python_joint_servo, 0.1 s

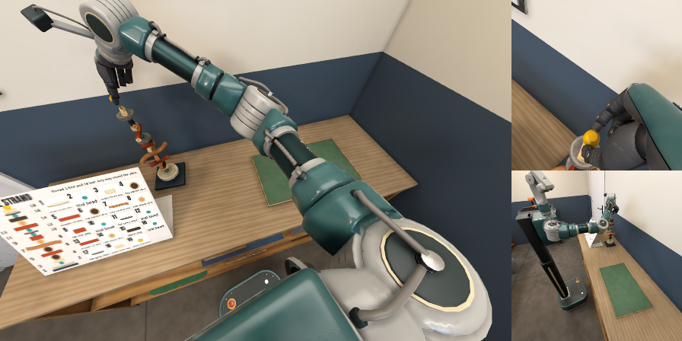R joints 83 6 -52 62 56 -76 44, 701 113 412, -6 37 -93, 99 17 0, 8, tips 15 30 125, 15 62 125, 7 44 71, -10 40 63, -21 40 57. Torso joints 726. Base. Head -28 55. Camera 119 -35 687, 51 -27 -82, -46 -89 0
arm.servo_j([1.444, 0.108, -0.910, 1.086, 0.979, -1.328, 0.763])
arm.gripper.move(0.008)
arm.move_thumb(0.015, 0.030, 0.125)
arm.move_index(0.015, 0.062, 0.125)
arm.move_middle(0.007, 0.044, 0.071)
arm.move_ring(-0.010, 0.040, 0.063)
arm.move_little(-0.021, 0.040, 0.057)
torso.move(0.726)
base.move(0.000, 0.000, 0.000)
head.move(-0.481, 0.955)

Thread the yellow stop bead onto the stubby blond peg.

arm.servo_j([1.441, 0.110, -0.910, 1.086, 0.979, -1.324, 0.761])
arm.gripper.move(0.000)
arm.move_thumb(0.015, 0.033, 0.124)
arm.move_index(0.016, 0.058, 0.124)
arm.move_middle(0.007, 0.043, 0.070)
head.move(-0.480, 0.955)
